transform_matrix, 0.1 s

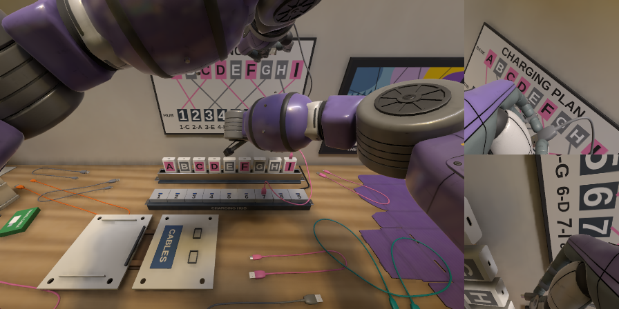R 703 -156 154, 7 -76 -64, 99 -2 12, 0, tips 15 37 124, 16 53 126, 6 45 63, -10 42 56. L 627 -96 437, 67 -61 -42, -67 -74 0, 4, tips 17 -33 106, 18 -59 107, 7 -45 63, -10 -43 56. Base. Head 0 33. Camera 200 0 441, 84 0 -54, 0 -100 0
right matrix: 0.104 0.992 0.066 0.703 0.645 -0.017 -0.764 -0.156 -0.757 0.122 -0.641 0.154; gripper: 0.000; thumb: 0.015 0.037 0.124; index: 0.016 0.053 0.126; middle: 0.006 0.045 0.063; ring: -0.010 0.042 0.056
left matrix: 0.311 -0.672 0.672 0.627 -0.281 -0.740 -0.611 -0.096 0.908 0.001 -0.419 0.437; gripper: 0.004; thumb: 0.017 -0.033 0.106; index: 0.018 -0.059 0.107; middle: 0.007 -0.045 0.063; ring: -0.010 -0.043 0.056
base: 0.000 0.000 0.000
head: -0.001 0.571

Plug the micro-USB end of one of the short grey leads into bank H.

right matrix: 0.089 0.992 0.087 0.707 0.652 0.008 -0.758 -0.156 -0.753 0.124 -0.646 0.137; thumb: 0.017 0.050 0.120; index: 0.018 0.041 0.122
left matrix: 0.312 -0.672 0.672 0.646 -0.280 -0.741 -0.611 -0.090 0.908 0.003 -0.419 0.411; gripper: 0.000; thumb: 0.018 -0.041 0.103; index: 0.020 -0.051 0.102
